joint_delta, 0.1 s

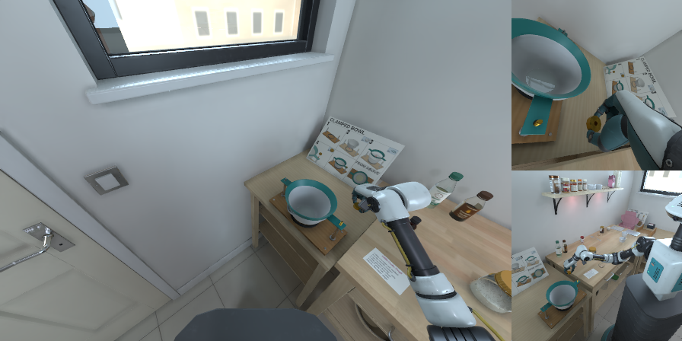R joints 9 40 109 34 -74 0, 487 -408 170, 6 -14 -99, 98 18 4, 14, tips 15 27 124, 15 67 125, 6 45 62, -10 42 56, -22 42 51. Torso joints 428. Base. Head 0 41. Camera 77 -5 719, 75 0 -66, 0 -100 0

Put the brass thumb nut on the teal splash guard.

R465527593552462498486t501516495i502484495r500500500l501499501 B500500500
